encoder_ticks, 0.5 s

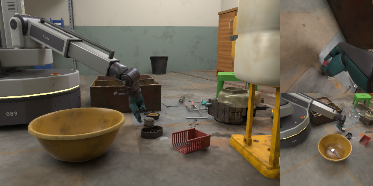R joints 41 68 233 26 -72 -145, 592 -390 32, 27 -29 -92, 6 96 -29, 1, tips 16 32 122, 16 62 122, 7 33 70, -8 28 65, -17 31 57. Torso joints 19. Camera 361 -1426 375, 22 96 -19, 97 -23 -2
2519,2822,233,2347,1227,403,1,16,32,122,16,62,122,7,33,70,-8,28,65,-17,31,57,19

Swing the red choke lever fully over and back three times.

2592,2804,302,2546,1008,364,0,18,50,115,17,51,120,7,33,70,-9,29,63,-16,30,58,19
